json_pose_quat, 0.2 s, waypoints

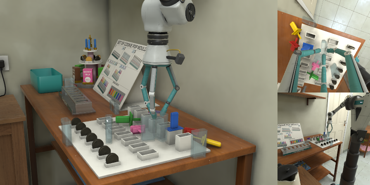R 80 -656 123, 0 0 -100, -33 94 1, 16, tips 0 -17 199, 14 10 200, -8 5 198. Base. Camera -843 -681 419, 97 8 -25, 8 -100 0
{"arm": {"position": [0.080, -0.656, 0.123], "rotation": [0.001, 0.166, -0.986, -0.003], "gripper": 0.016, "thumb": [0.000, -0.017, 0.199], "index": [0.014, 0.010, 0.200], "middle": [-0.008, 0.005, 0.198]}, "base": [0.000, 0.000, 0.000]}

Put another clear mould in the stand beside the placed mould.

{"arm": {"position": [0.094, -0.613, 0.162], "rotation": [0.001, 0.209, -0.978, -0.003], "gripper": 0.001, "thumb": [0.000, -0.009, 0.197], "index": [0.005, -0.001, 0.197], "middle": [-0.005, 0.003, 0.196]}}
